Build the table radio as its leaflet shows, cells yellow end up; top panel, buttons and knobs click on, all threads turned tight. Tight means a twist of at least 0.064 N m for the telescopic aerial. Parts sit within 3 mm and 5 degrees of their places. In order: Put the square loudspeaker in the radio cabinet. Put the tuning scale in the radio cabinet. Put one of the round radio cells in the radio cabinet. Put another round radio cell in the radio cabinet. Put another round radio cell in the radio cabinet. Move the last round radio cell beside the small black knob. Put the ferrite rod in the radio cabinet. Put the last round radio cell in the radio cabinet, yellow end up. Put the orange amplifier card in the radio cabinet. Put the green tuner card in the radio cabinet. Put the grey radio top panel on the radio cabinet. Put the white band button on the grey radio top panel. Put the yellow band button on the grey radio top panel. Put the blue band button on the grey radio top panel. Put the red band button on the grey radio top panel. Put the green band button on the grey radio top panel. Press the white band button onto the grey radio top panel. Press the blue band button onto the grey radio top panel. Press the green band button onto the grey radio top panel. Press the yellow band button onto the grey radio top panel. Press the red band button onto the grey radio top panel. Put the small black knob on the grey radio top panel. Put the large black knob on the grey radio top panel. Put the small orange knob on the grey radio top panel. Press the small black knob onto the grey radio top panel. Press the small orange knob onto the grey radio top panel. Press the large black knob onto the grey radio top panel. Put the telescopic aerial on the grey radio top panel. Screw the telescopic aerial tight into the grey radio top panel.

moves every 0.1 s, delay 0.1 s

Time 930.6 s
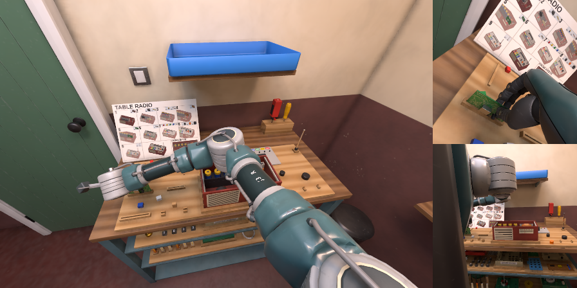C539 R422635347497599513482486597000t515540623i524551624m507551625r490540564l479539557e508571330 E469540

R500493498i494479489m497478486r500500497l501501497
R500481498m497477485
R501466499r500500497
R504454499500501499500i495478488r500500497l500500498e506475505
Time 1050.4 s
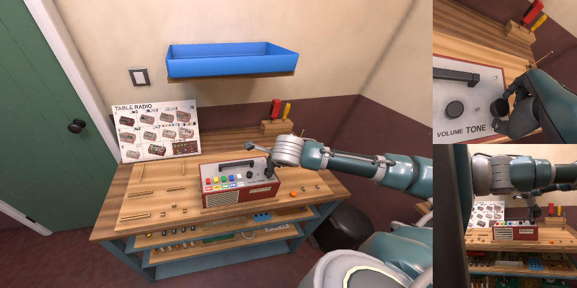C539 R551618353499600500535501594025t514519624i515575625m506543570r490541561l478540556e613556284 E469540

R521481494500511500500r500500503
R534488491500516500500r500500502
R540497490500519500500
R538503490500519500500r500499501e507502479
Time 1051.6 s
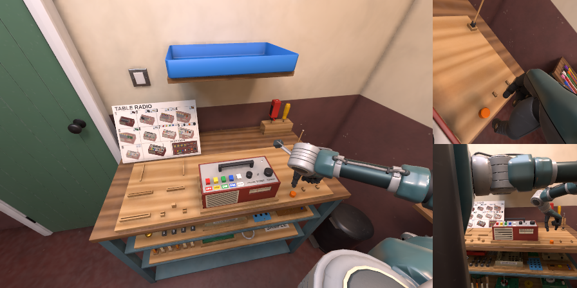C539 R581632347500600500588500548026t514518624i515575625m506543574r490540566l479539559e614556280 E469540

R499516498500505500500
R499507498
hold
hold
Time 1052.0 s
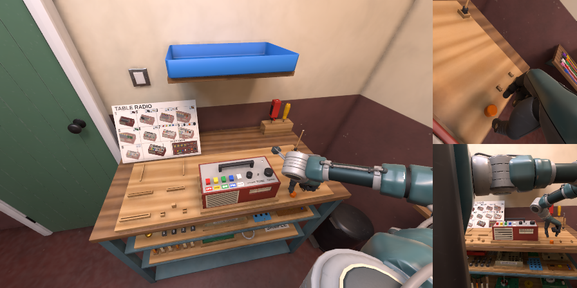C539 R581638347500600500591500542026t514518624i515575625m506543574r490540566l479539559e613556283 E469540

hold
R500508500t501501500i501499500
R500517501t501506499i501495499m500500499r500500499l500500499
R499521500t500502500i500498500m500500501r499500500l500500501
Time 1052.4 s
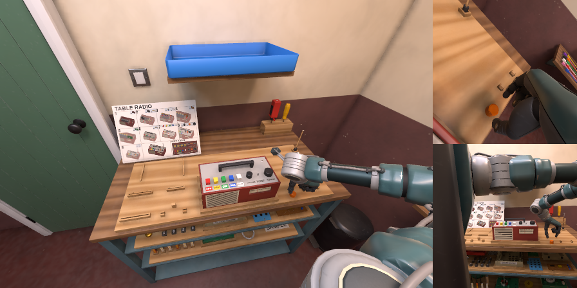C539 R582642348500600500591500542024t515520624i515574625m506543574r490540566l479539559e612556285 E469540

R499518499t500502500i500498500r499500500l500500501
R499512499t500505500i500495500m500500499r500500499l500500499
R499506499t500501500i500499500m500501500r501500500l501500500
R499502499t500499500i500501500
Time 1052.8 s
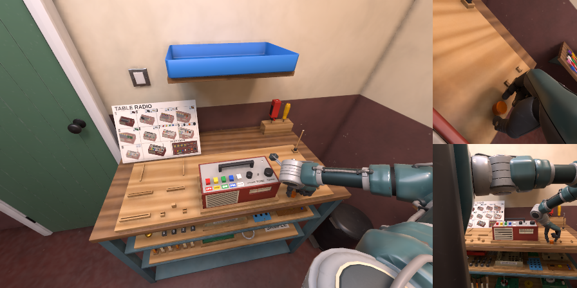C539 R581648347500600500591500542017t515524624i516570625m506543573r490540565l479539559e611557288 E469540

Rm500500501r500500501l500500501
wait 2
Rt500502500i499499500
Rt500505500i499497500
hold
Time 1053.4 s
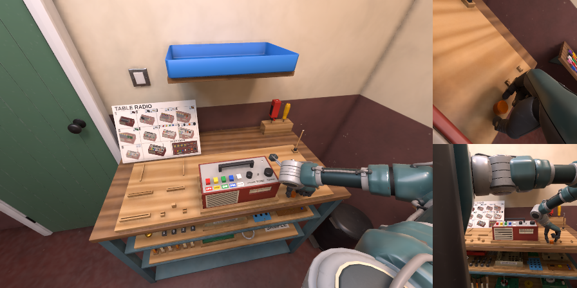C539 R581648348500600500591500542019t515523624i515571625m506543574r490540566l478539560e611557288 E469540

Rt500504500i500496500
Rt500503500i500496500
Rt500503500i500496500
Rt500503500i500496500
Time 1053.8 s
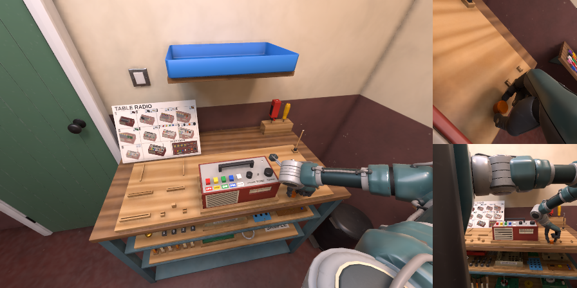C539 R581648348500600500591500542012t515528624i515567625m506543574r490540566l478539560e611557288 E469540

Rt500504500i500496500
Ri501496500
Ri501497499r500500499l501500499
Rt500506498i501493498m500500498r500500497l501500498
Rt501511497i501490497m500500497l501500497
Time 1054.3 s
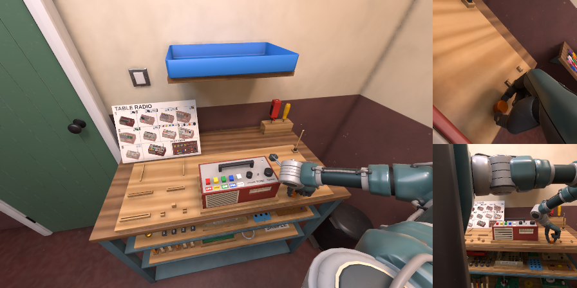C539 R581648348500600500591500542010t515529625i516565625m506543574r490540566l479539559e611557288 E469540

R500498499m500500497r500500497
R500488499500498500500t501511497i501489497m500500497r500500497l501500497
R499475499500496500500m500500497r500500497
R499461498500493500500m500500497r500500497l500500498e511499475
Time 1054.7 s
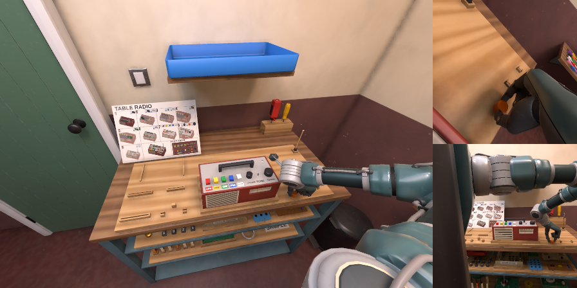C539 R582645347500600500590500544009t515530624i515564625m507544570r490540562l479539556e612556285 E469540

R499451498500490500500m500500497r500500497l500500498e512499469
R499446499500487500500e511501468
R497445499500486500500m500500497r500501497l500501498
R491446500500485500500
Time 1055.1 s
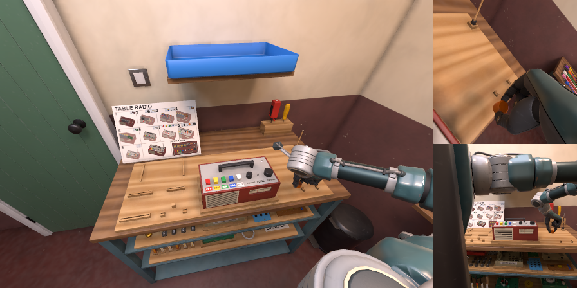C539 R581625348500600499582500557008t515530624i515564625m507544567r490540559l479539554e616556273 E469540

R482448501501484500500m500500497l500501498
R471455502500483500500
R461463503500483500500m500501498r499501499l500501499
R452474505500483500500
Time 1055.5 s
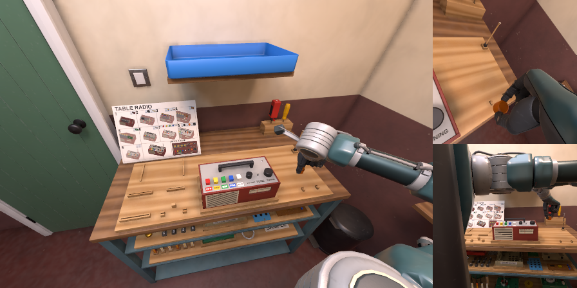C539 R573605348500600500567500574009t515530624i515564625m507544564r490541557l479540552e616556273 E469540

R448483505500484500500
R446494505500484500500r500502499l500501500
R447505504500485500500
R456521503500487500500
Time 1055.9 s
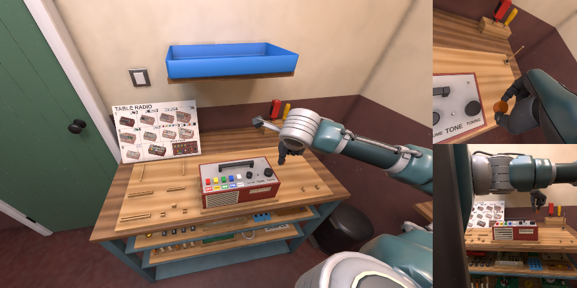C539 R552600350500600500548500588009t515530624i515564625m507545563r490542556l478542551e611556288 E469540

R468533502500489500500
R483534500500492501500
R494527499500495501500
R499516498
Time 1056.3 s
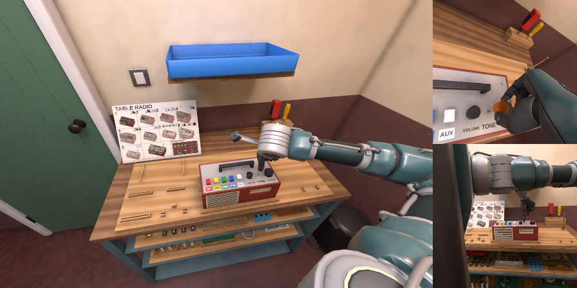C539 R541612351500600499535501594009t515530624i515564625m507545563r490543556l478542551e608556294 E469540

R500507498501500500500
R499502499
R499500499
hold
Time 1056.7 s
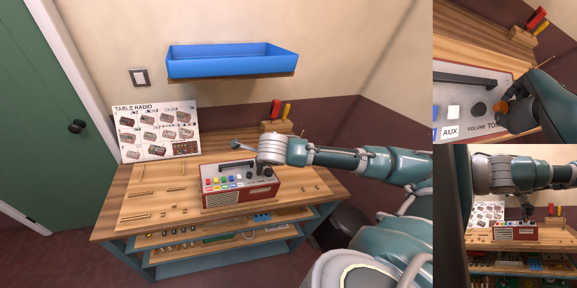C539 R540615351500600500534500594009t515530624i515564625m507545563r490543556l478542551e608556294 E469540

hold
R500502499
R501504499
R500506499
R500505499
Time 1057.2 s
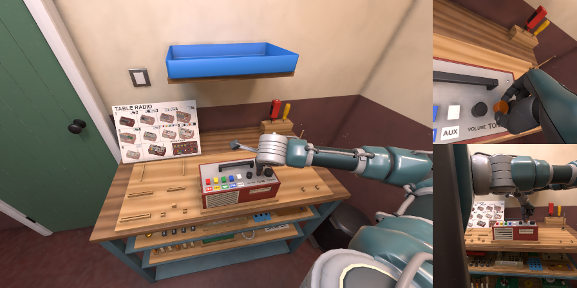C539 R541616351500600500534500594009t515530624i515564625m507545563r490543556l478542551e608556294 E469540

R500505499
R500504499
hold
R499501499
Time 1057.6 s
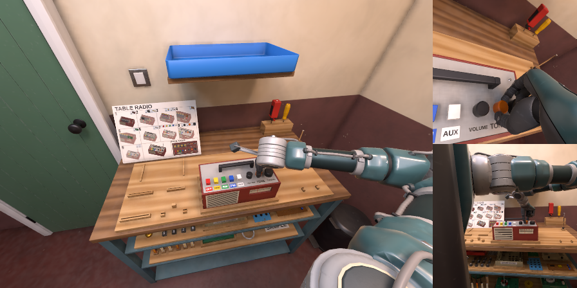C539 R541619351500600500534500594009t515530624i515564625m507545563r490543556l478542551e608556294 E469540

hold
hold
Rt501508498i501492498
Rt500503499i500497499
Rt500499500i500501500
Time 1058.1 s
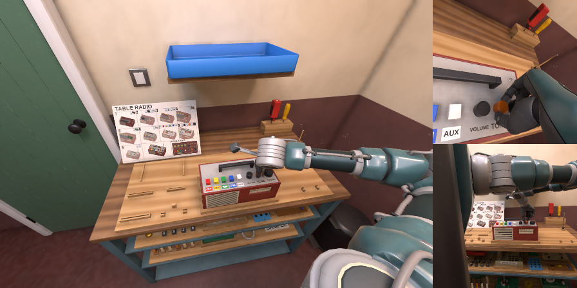C539 R541619351500600500534500594009t515530624i515564625m507545563r490543556l478542551e607556295 E469540

Rt500499500i500501500
Rt500498500i500502500
R500499498t500498500i500502500
Rt500497500i500504500
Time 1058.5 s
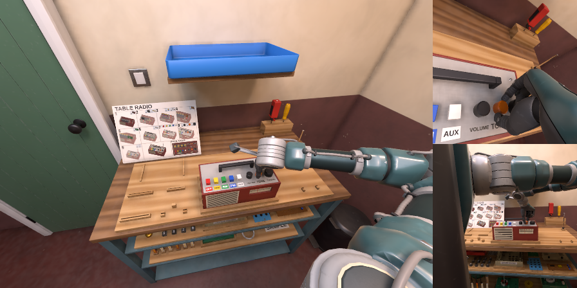C539 R541619351500600500534500594013t515528624i515567625m507545563r490543556l478542551e608556294 E469540

Rt500496500i500502500m500499503r500498502l500499502
Ri500502500m500499507r500499504
Rm500498507r500497504l501498505
R499498499500499500500m500500506r500499506l501499503
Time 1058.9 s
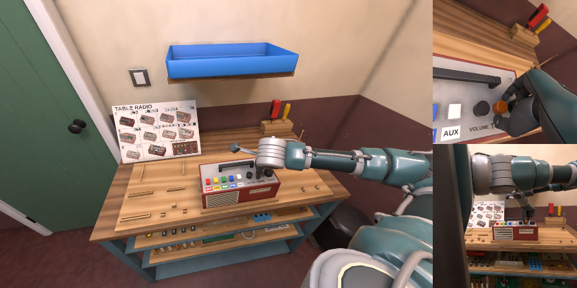C539 R541619351500600500534500594017t515524624i515570625m507543567r490542558l478541553e608556294 E469540

R499491499500496500500m500500502r500499503
R498482498500492500500m500500502r500500502l501499503
R496479497500488500500m499500502r500500502
R493481497500485500500e506501489
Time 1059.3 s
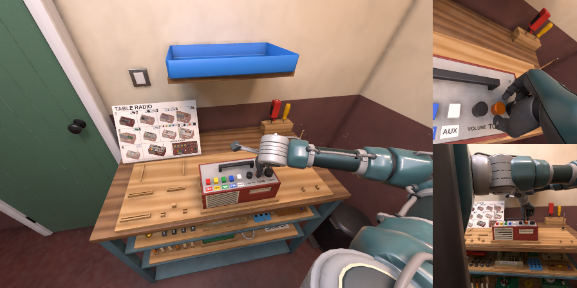C539 R540614351500600499527501596018t515524624i515570625m507543571r490540563l479539557e609556291 E469540

R490485498501484500500m500500502r500500502l500500502e505502491
R487488498501483500500m500501502r500500502e503501494
R484494497500483500500e502499497
R484500497500483500500e501500499
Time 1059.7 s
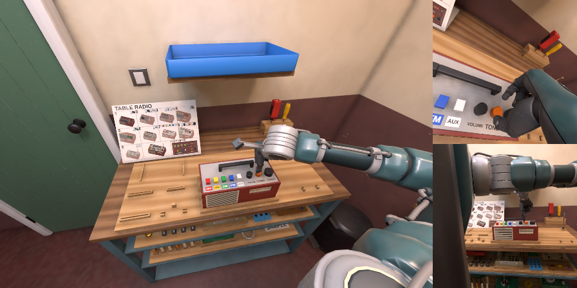C539 R536608351500600500504500600018t515524624i515570625m506543574r490540565l479539559e610556290 E469540

R488509497500485500500e502500497
R493513498500487500500e503500496
R497512498e502499496
R498507498500497501500e502500498
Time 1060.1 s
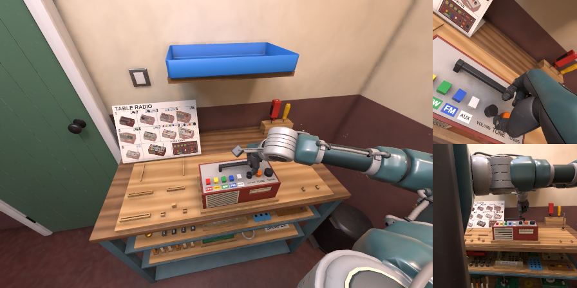C539 R532612350501600499483501599018t515524624i515570625m506544574r490540566l479539560e610556289 E469540

Re501500498
hold
R500499499
hold
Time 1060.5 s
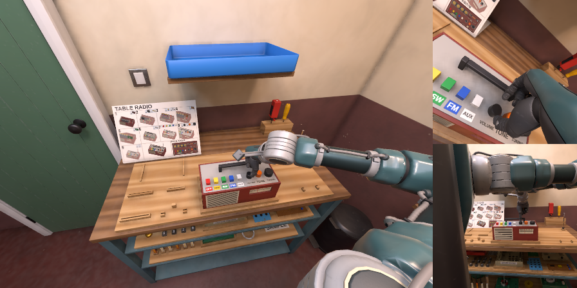C539 R532614350500600499482501598018t515524624i515570625m506544574r490540566l479539560e610556289 E469540

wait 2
Rt500505500i500496500
hold
Ri500496500
Rt500504500i500496500
